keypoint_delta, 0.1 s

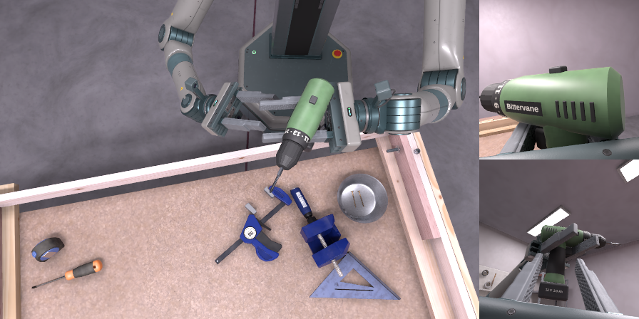R 48 717 312, 66 -66 -35, -45 2 -89, 57. L 45 642 261, -100 -3 -7, -7 0 100, 55. Camera 1050, -1 96 28, 100 1 0

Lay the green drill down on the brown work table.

R537498476492490514498489511 L500487500501505496500504505
